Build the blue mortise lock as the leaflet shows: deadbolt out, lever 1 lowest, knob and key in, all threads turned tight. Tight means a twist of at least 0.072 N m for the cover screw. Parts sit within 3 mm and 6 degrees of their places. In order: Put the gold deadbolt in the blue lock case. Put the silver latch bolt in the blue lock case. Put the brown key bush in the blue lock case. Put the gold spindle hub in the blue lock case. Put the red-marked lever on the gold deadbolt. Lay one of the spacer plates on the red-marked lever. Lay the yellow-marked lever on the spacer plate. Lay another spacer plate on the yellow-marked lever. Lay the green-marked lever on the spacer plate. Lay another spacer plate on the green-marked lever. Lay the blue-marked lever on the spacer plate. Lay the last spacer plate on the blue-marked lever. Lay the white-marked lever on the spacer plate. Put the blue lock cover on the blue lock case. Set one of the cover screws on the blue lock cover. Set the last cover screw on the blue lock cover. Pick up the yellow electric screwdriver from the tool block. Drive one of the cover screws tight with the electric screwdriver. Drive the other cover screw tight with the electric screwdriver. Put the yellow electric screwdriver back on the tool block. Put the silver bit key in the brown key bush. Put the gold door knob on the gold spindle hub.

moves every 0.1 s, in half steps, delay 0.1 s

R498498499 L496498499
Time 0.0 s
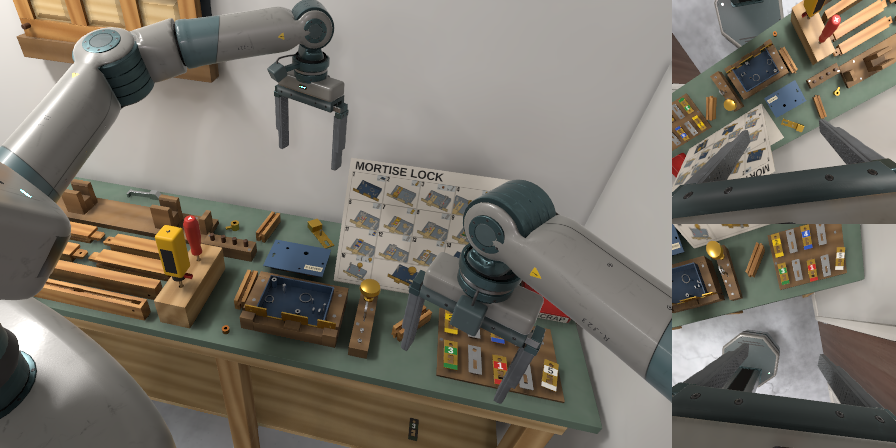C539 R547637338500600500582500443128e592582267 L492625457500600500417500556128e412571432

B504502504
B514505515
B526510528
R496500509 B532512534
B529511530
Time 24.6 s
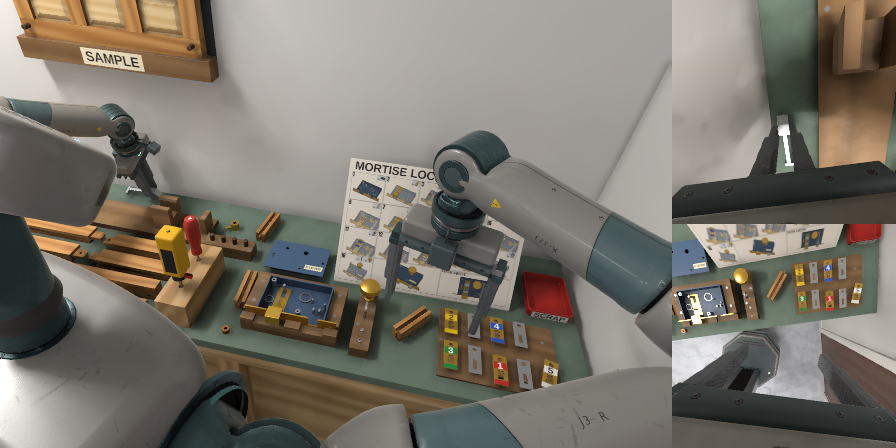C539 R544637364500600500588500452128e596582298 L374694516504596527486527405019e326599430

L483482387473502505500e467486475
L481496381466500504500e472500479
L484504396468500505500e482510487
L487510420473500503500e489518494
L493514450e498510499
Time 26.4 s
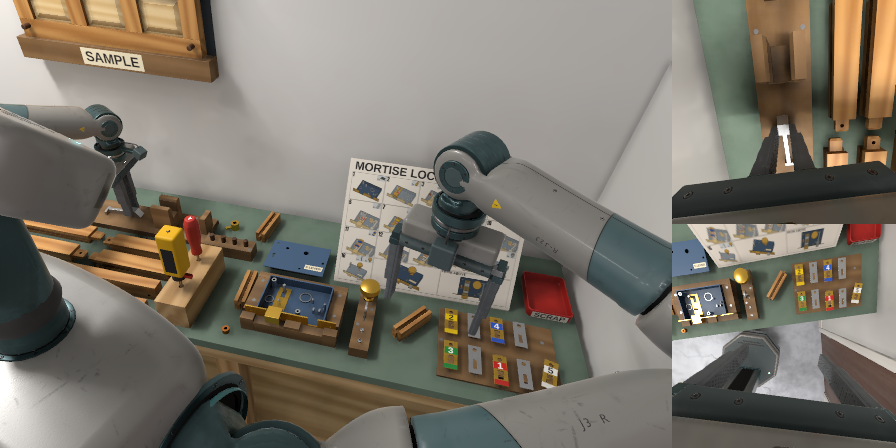C539 R544637364500600500588500452128e596582298 L370695491501600503486503401029e319601425

hold
hold
L499496497497500501500
L498498499493500502500
hold
hold
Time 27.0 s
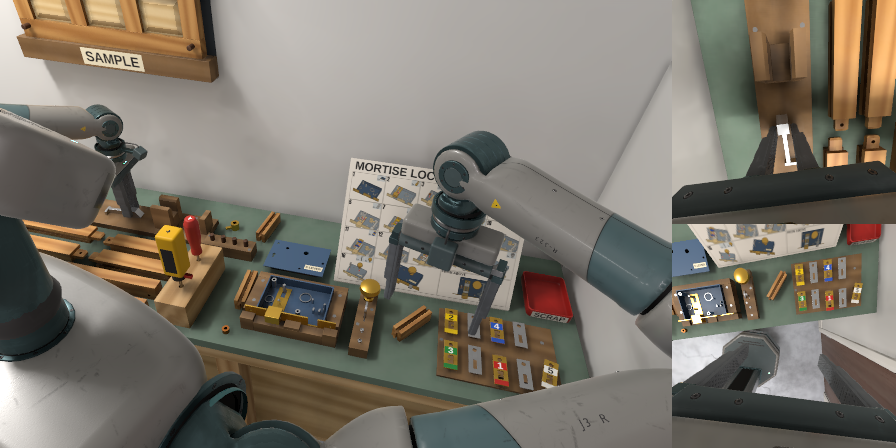C539 R544637364500600500588500452128e596582298 L370695491500600500486500401025e320601426

hold
L500496496
L500496496500500500485
hold
hold
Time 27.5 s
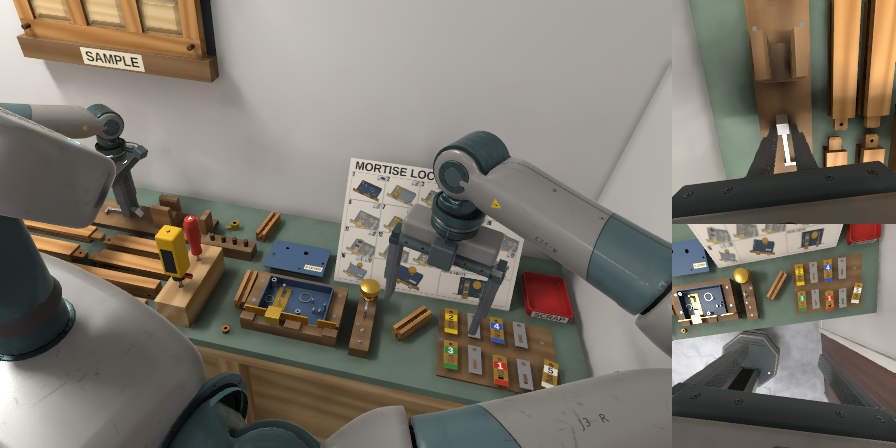C539 R544637364500600500588500452128e596582298 L369695491500600500486500401019e320601426

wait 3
L500486500
L500472500
L500442500
L501414496
L516392491500504500500e498466495
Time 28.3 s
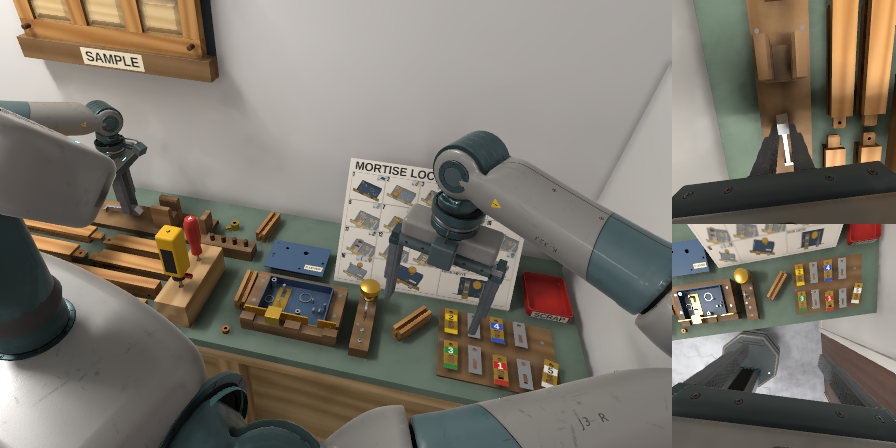C539 R544637364500600500588500452128e596582298 L369690491500600500486500401019e319599425

L536386484500512500500
L573412472499522502500
L602446462499532502500
L623476452499538502500
L631492449500540500500e560480540
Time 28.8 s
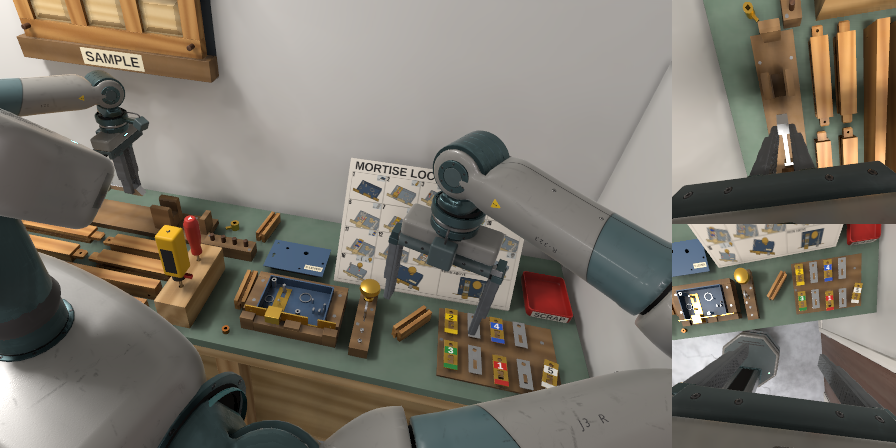C539 R544637364500600500588500452128e596582298 L381673487500600500473500404019e323593428

L633496448500540500500e569480543
L633496448501540498500e574478543
L633496448501540498500e580480543
L633496448499540497500e586482543
L633498448498540499500e594488544
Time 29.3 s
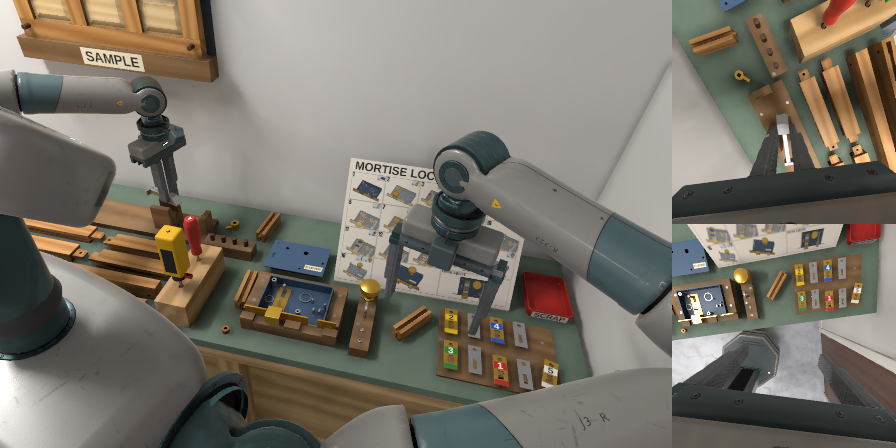C539 R544637364500600500588500452128e596582298 L409672477500600500447500415019e338589436

L633498448498540499500e600488542
L632498445500542500500e607486539
L630496445501542498500
L627496437501542498500
L621496428501542498500
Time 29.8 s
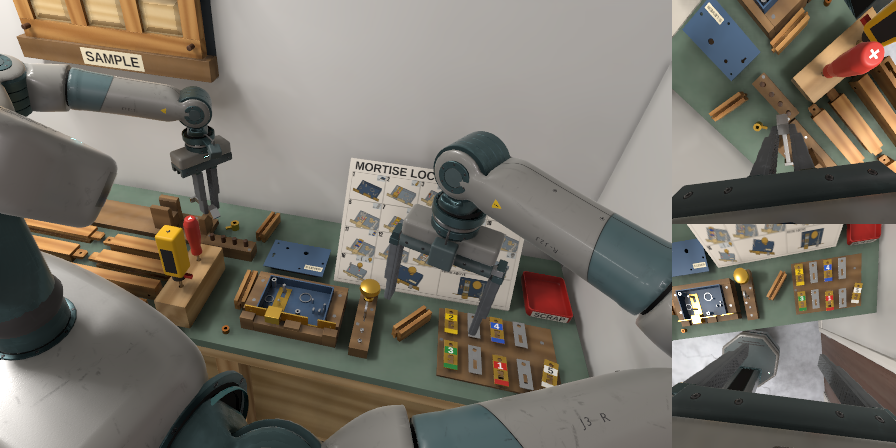C539 R544637364500600500588500452128e596582298 L436672467499600500425499434019e358586444

L615498417500542500500e605490521
L609498411500542500500e605490516
L603496402500542500500e605490512
L595498395498542499500e600494508
L591498391498542499500e601496504
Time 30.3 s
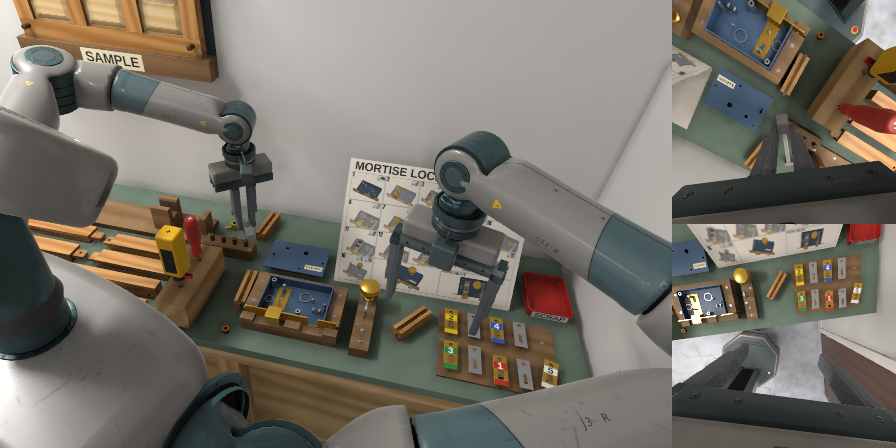C539 R544637364500600500588500452128e596582298 L459672450499600500409499460019e379584447

L587498390498542499500e603498500
L585498389501542498500e602494496
L586498387501540498500
L586498387498540499500
L586496387498540499500
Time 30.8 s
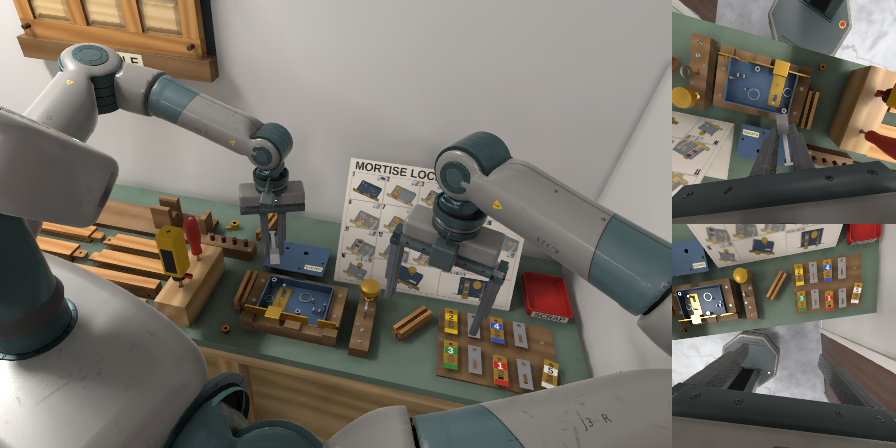C539 R544637364500600500588500452128e596582298 L478672427499600500401499488019e401582446

L586498387498542499500
L582502390501540498500e616504471
L570524407501536498500e605516471
L554548426500528500500e586530477
L532558454
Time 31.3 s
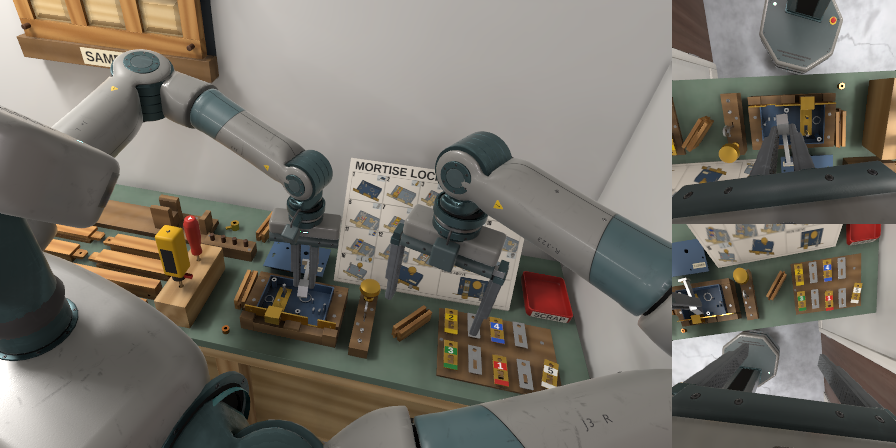C539 R545637363500600500588500452128e596582298 L495674406499600500401499516019e423584441

L515550478498508499500
L505530493
hold
L496502499
hold
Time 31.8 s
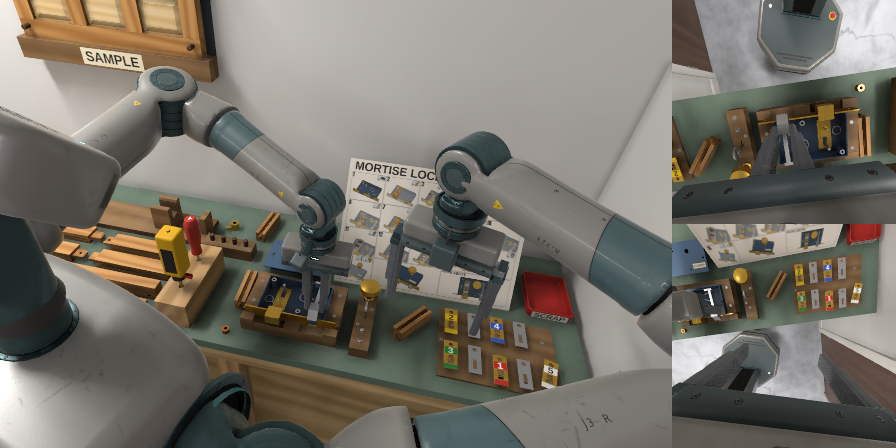C539 R544637364500600500588500452128e596582298 L498682402499600499402500521019e427589440

hold
hold
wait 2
L496498500
L493498502
hold
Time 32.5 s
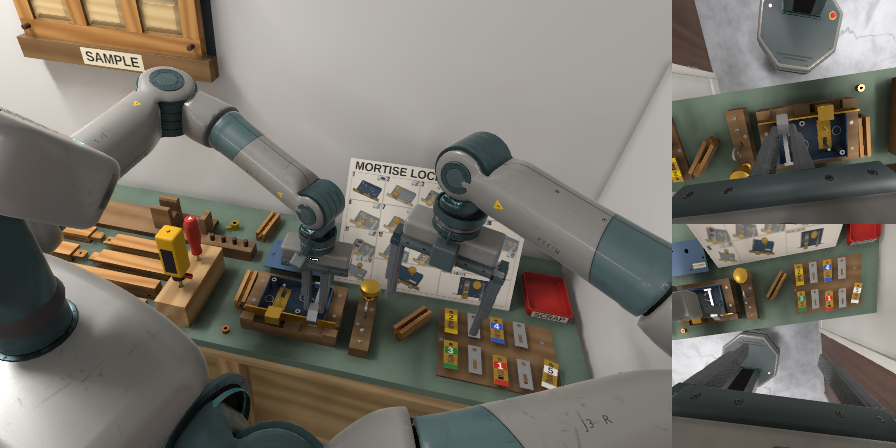C539 R544637363500600500588500452128e596582298 L498683402499600499402499521019e427589441

hold
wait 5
L500504500
L500510500
L501514498
L498510499
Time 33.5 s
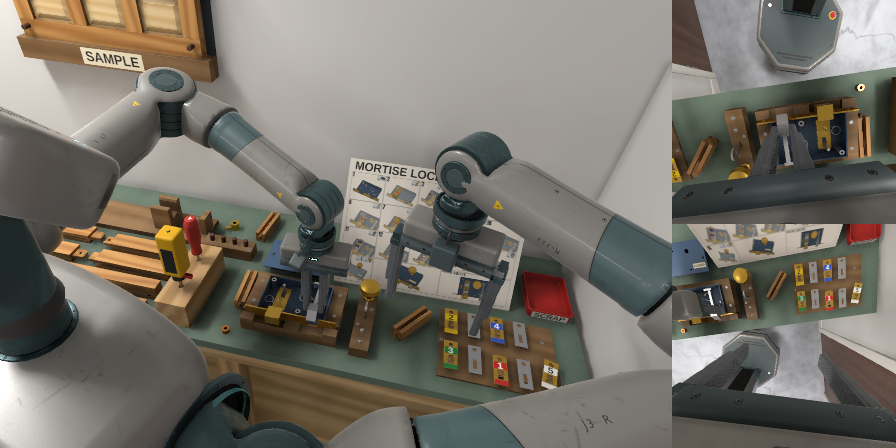C539 R544637363500600500588500452128e596582298 L498684402499600499402499521019e427590441

L498508499
hold
L496502499
hold
hold
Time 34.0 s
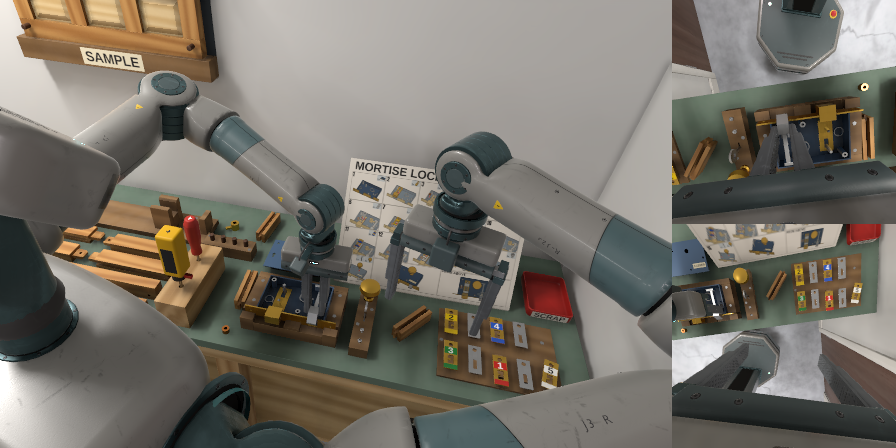C539 R544637363500600500588500452128e596582298 L498685402499600499402499521019e427591441

hold
L498504499
L498510499
L498518499
L498522499
L498520499
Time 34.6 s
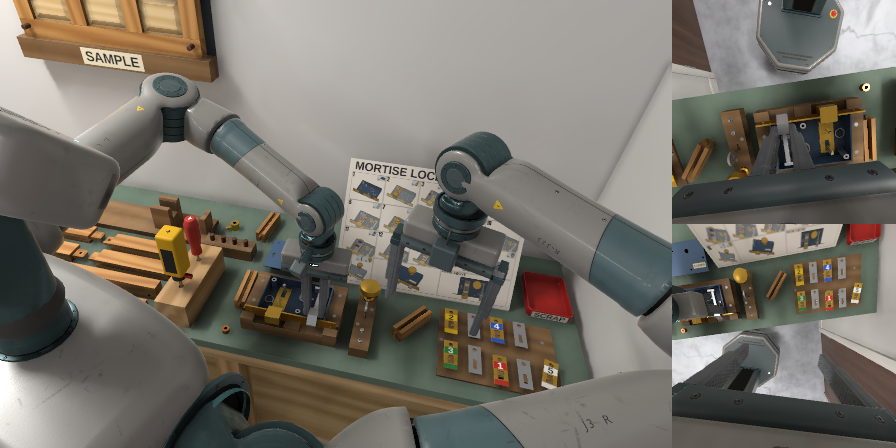C539 R544637363500600500588500452128e596582298 L498688402499600499402499521019e428593441

L498514499
L498508499
hold
hold
hold
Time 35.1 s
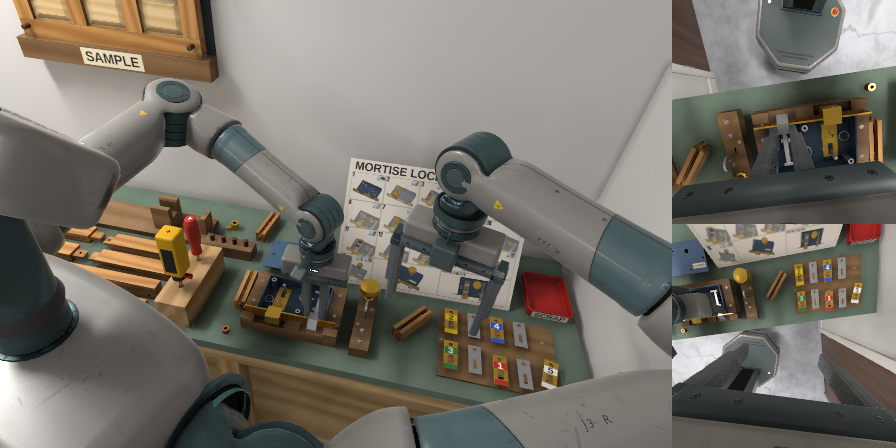C539 R544637363500600500588500452128e596582298 L498691402499600499402499521019e428595441

L496498499500500500510
L496498499500500500503
hold
L503498497501500498500
hold
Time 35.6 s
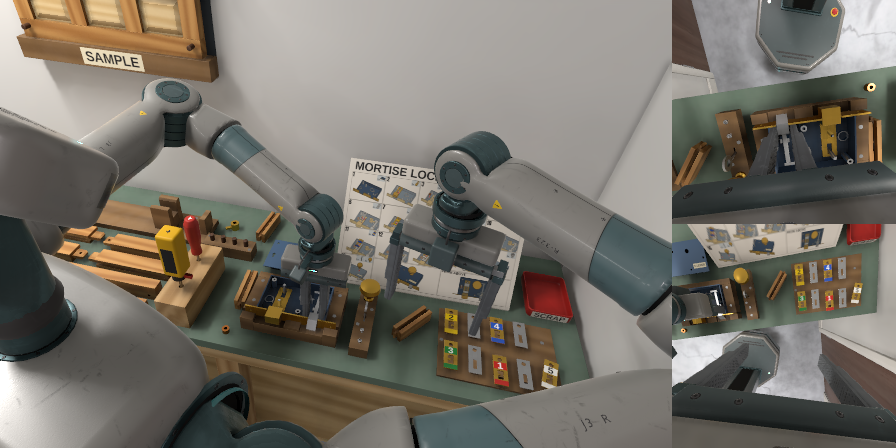C539 R544637363500600500588500452128e596582298 L498691402499600499402499521022e428595441

L498498499
hold
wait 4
L498488499
L498476499
L498464499
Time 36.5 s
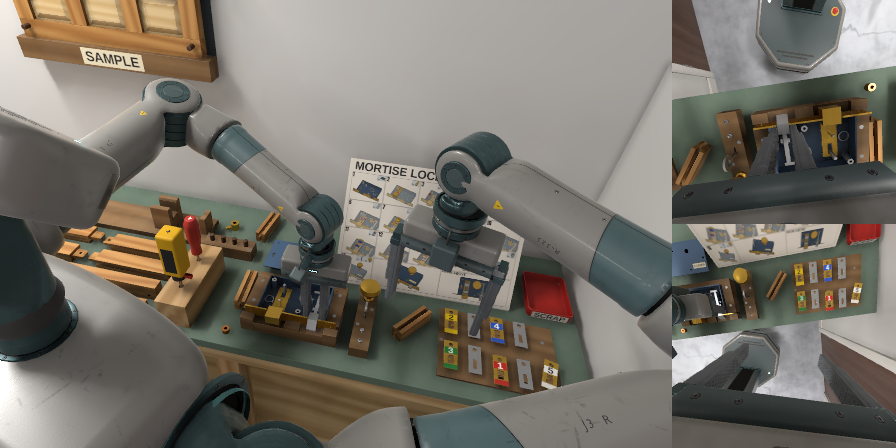C539 R544637364500600500588500452128e596582298 L498690402499600500402499521022e428594441

L494458498500496500500
L484468496500486500500
L471480498500476500500e481484506
L458492497500464500500e473488509
L452498497500458500507e469486509
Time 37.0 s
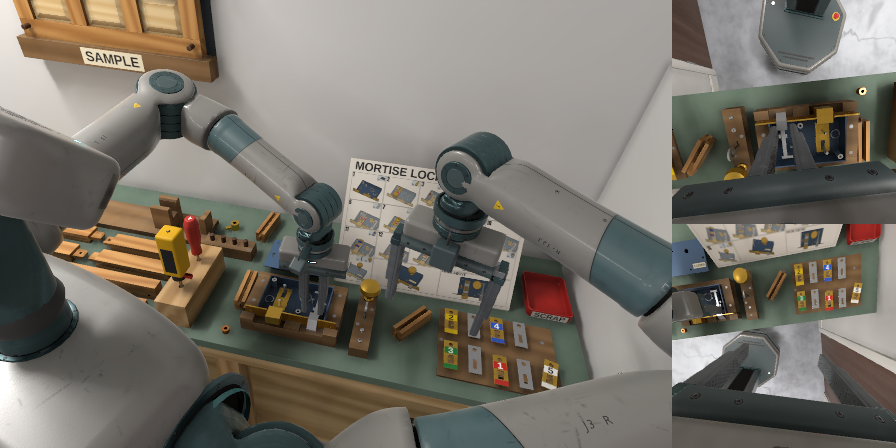C539 R544637363500600500588500452128e596582298 L496684402500600500401500513022e425589442

L448500497500454500500e463492512
L448498495500452500500
L448498495500452500500
L448498495500452500500
L446500497500452500500
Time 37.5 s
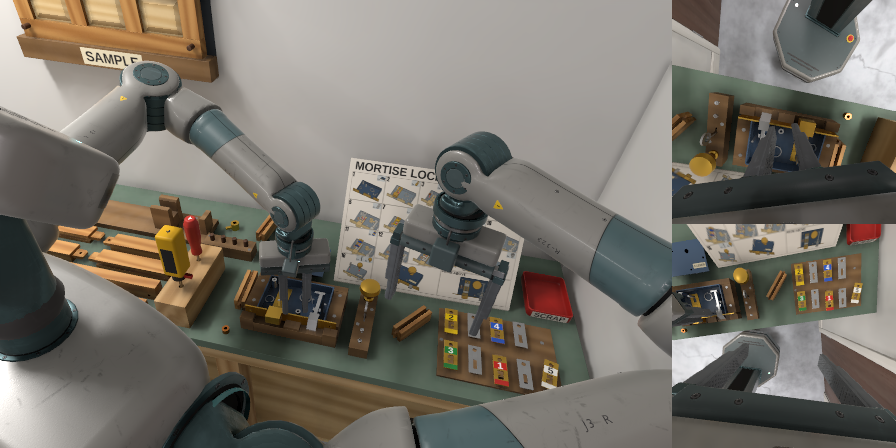C539 R544637363500600500588500452128e596582298 L486684401500600500402500480029e417588444

L446498497500452500500
L446498497500452500500
L448498495500452500500
L448498495500452500500e463494507
L448500495500452500500
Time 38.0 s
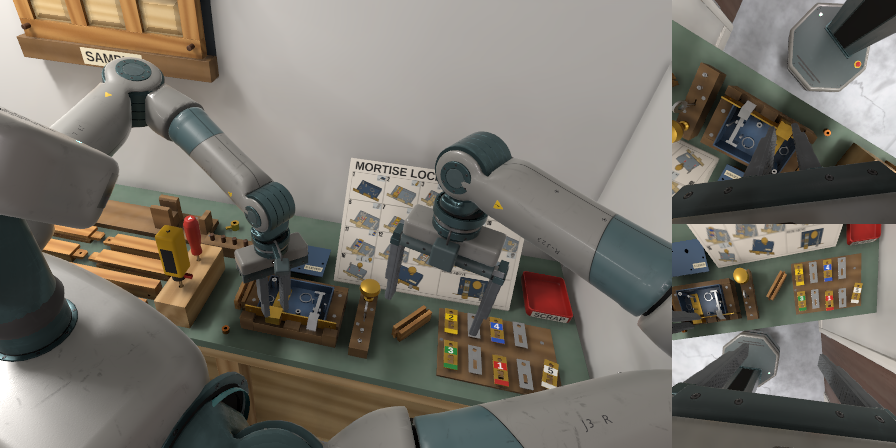C539 R544637363500600500588500452128e596582298 L475684401500600500415500448029e409587446

L448498495500452500500
L446500497500452500500
L446498497500452500500
L446500497500452500500
L448498495500452500500e457500505
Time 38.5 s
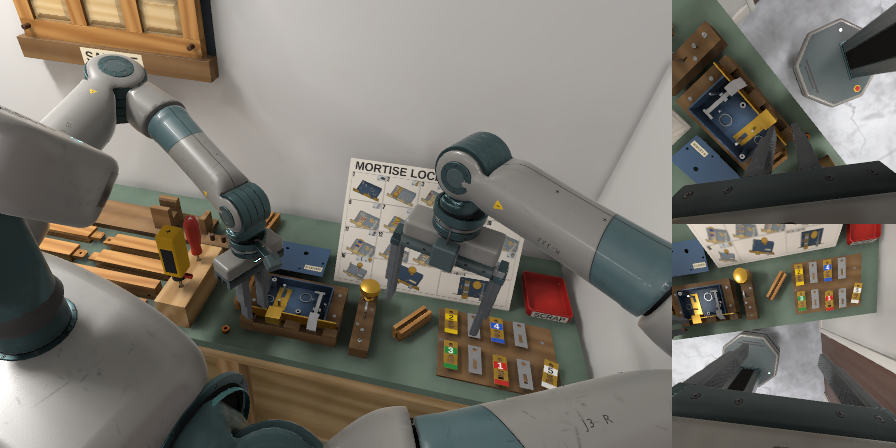C539 R544637363500600500588500452128e596582298 L465684400500600500437500422029e400587447

L448500495499452502500e460500504
L448500495500452500500e456500505
L448506495500454500500
L454528497500460500500
L461554496499468502500
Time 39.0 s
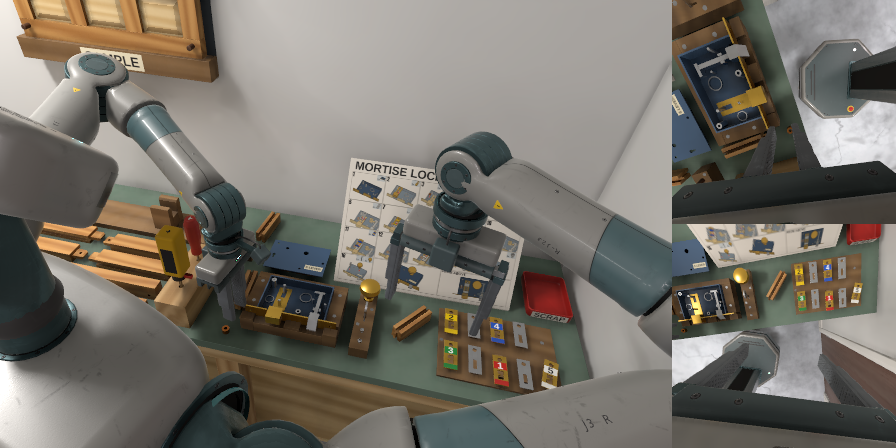C539 R544637363500600500588500452128e596582298 L456684400500600500464500407029e393587448

L475560497499478502500
L486552497
L494532498
hold
hold
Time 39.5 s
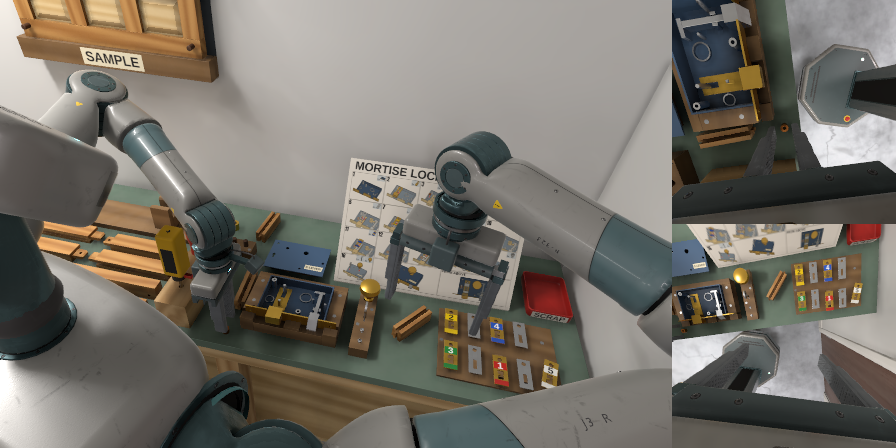C539 R544637364500600500588500452128e596582298 L451695399499600500479500402029e390597449

hold
L498498499
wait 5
L498510499e502504501
L501520498e506512502
L501526498e508518501
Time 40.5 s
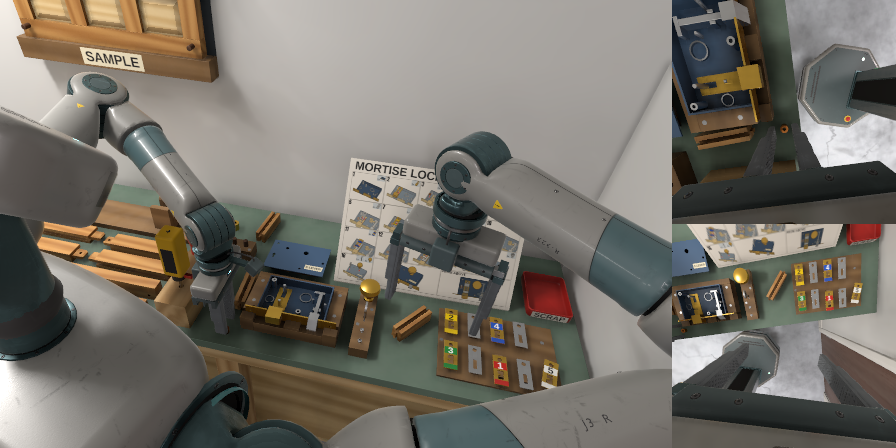C539 R544637363500600500588500452128e596582298 L451696399500600500479500402029e391597449

L501526498e506518502
L498518499
L498508499501500498500
hold
hold
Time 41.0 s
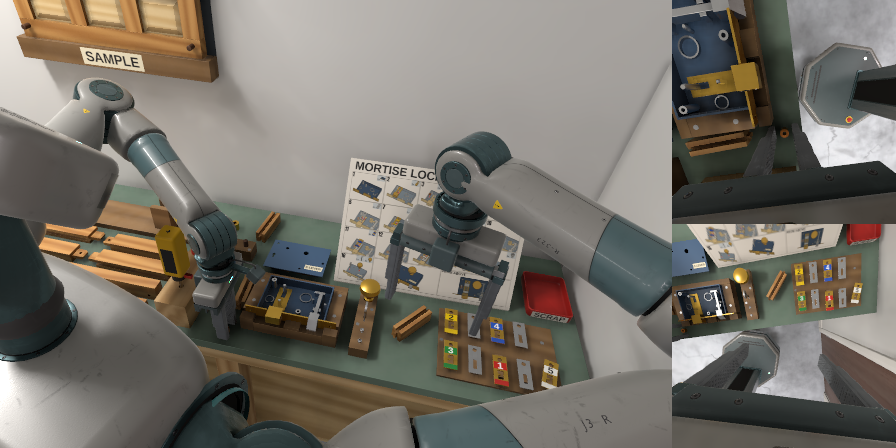C539 R544637364500600500588500452128e596582298 L451700399500600500478500402029e391600449

hold
hold
L498500499500500500479
hold
hold
hold
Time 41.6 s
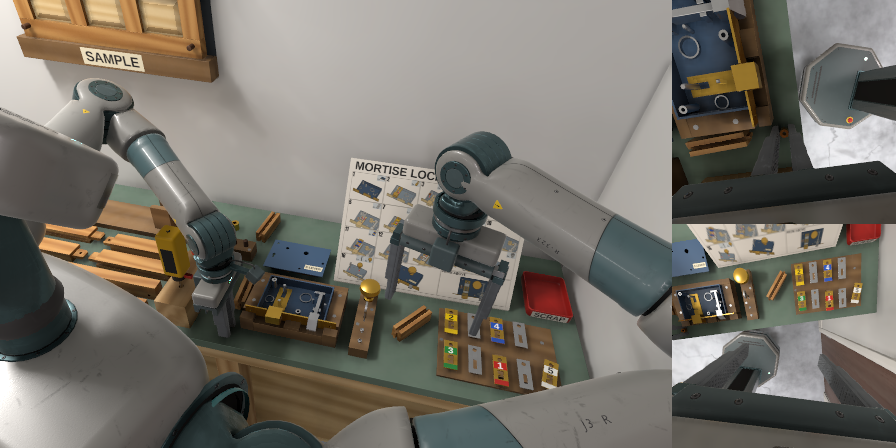C539 R544637364500600500588500452128e596582298 L451700399500600500478500402014e391600449

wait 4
L499500497
hold
hold
L499488497
L499472497
L498440499
L501414503
L517396513e488418491
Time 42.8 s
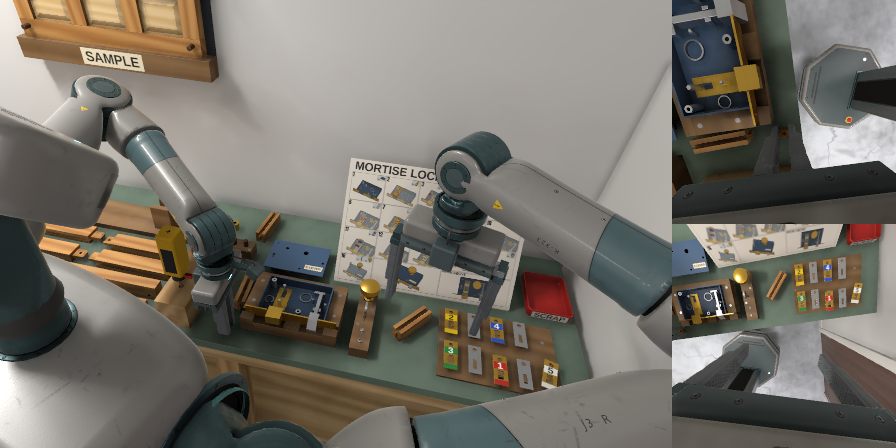C539 R544637364500600500588500452128e596582298 L451694399500600500478500402015e390594449

L537394527e501416487
L567420549e519436488
L590454566
L599492572
L592514567
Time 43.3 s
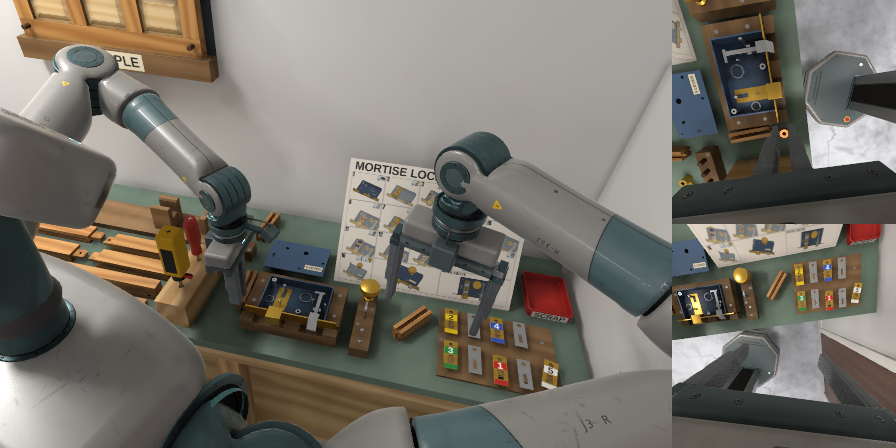C539 R544637363500600500588500452128e596582298 L462678407500600500478500402015e394583447

L563530548
L535532526
L511526511
hold
L498504499
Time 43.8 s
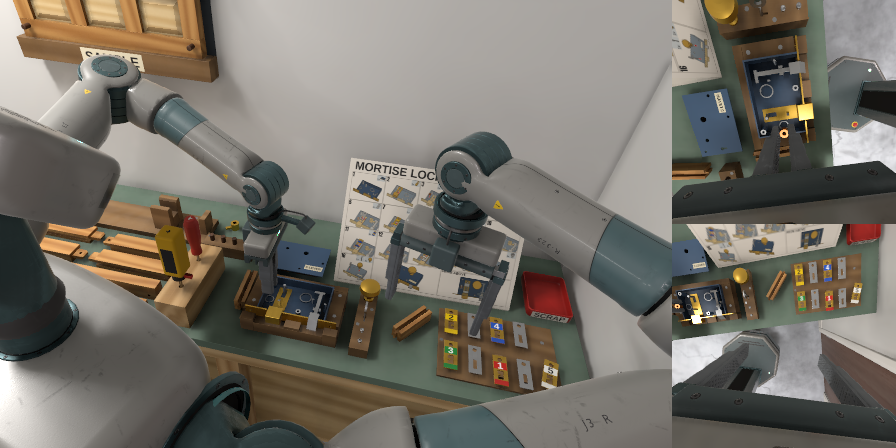C539 R544637363500600500588500452128e596582298 L473683415500600500478500402015e400588447

hold
hold
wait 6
L496502499501500503500
L496506499502500507500
L496512499503500514500
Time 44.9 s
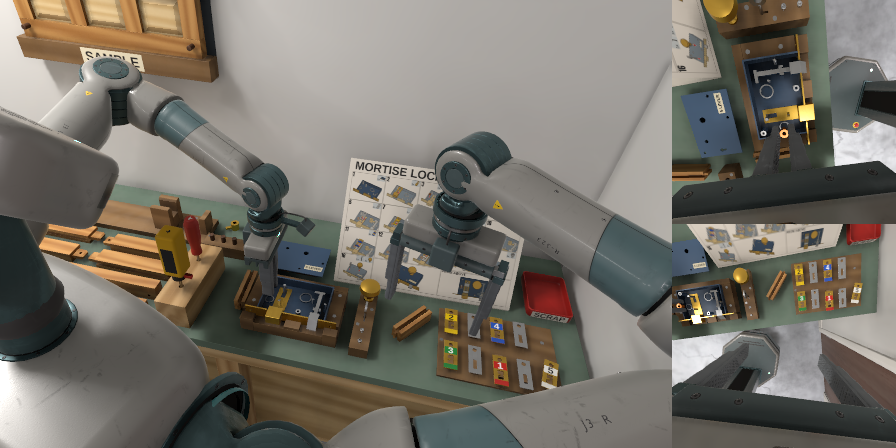C539 R544637363500600500588500452128e596582298 L473684415499600500478500402015e401588447

L498516499504500519500
L498520499505500521500e564502488
L499520497507500522500e565498486
L499518497506500519500
L499516497504500517500
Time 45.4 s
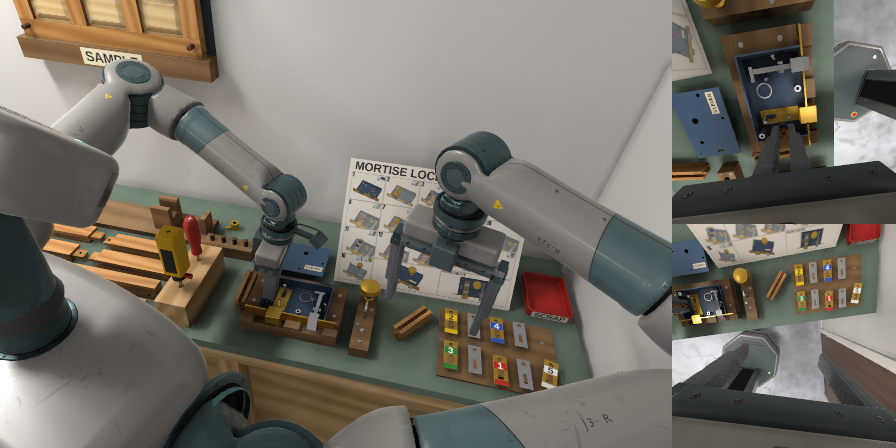C539 R544637363500600500588500452128e596582298 L473688415485599503478500402015e412588445

L498512499
L498510499
L498508499
L498506499
hold
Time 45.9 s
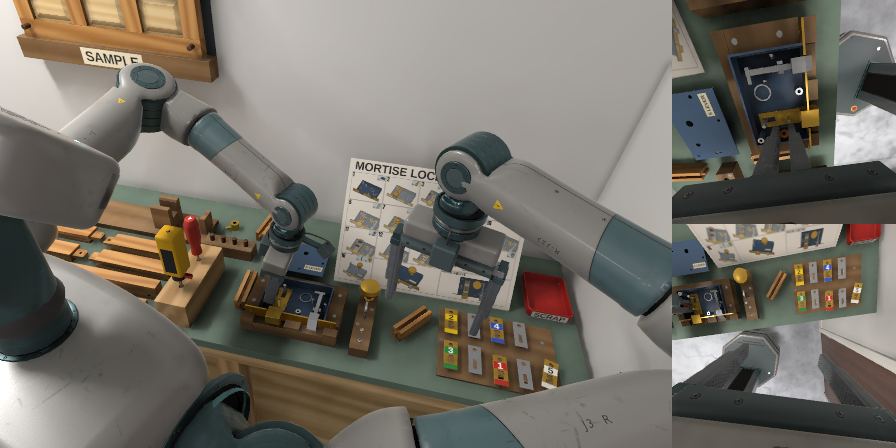C539 R544637364500600500588500452128e596582298 L473691415480598504478500402015e416589444

L498502499499500497500
L498502499498500493500
L498502499497500490500
L498500499499500487500
L496500499497500484500
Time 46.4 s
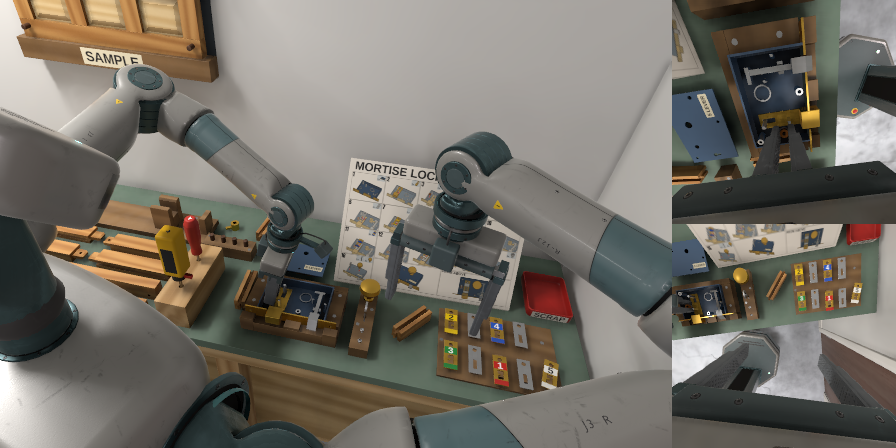C539 R544637363500600500588500452128e596582298 L473691415485599503478500402015e413590445

L496500499496500481500
L496500499495500479500
L496500499494500481500
L496498499496500483500
L498498499
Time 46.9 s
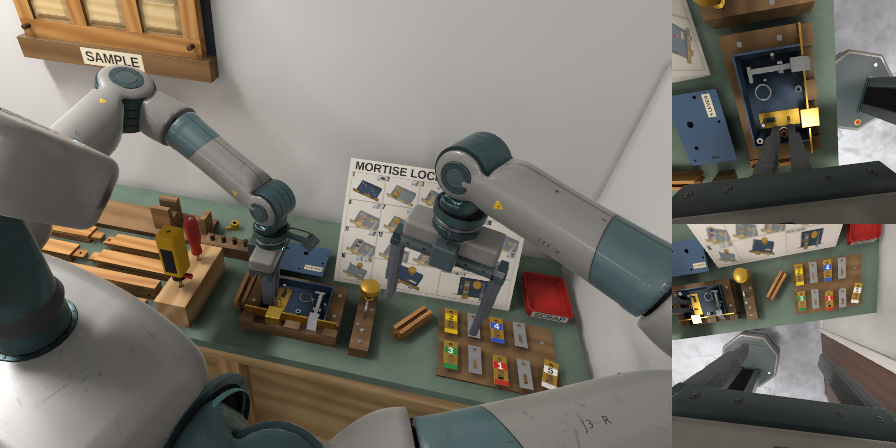C539 R544637363500600500588500452128e596582298 L473692415498600501478500402015e403592448

hold
hold
hold
L498500499501500498510
L498500499501500498504
hold
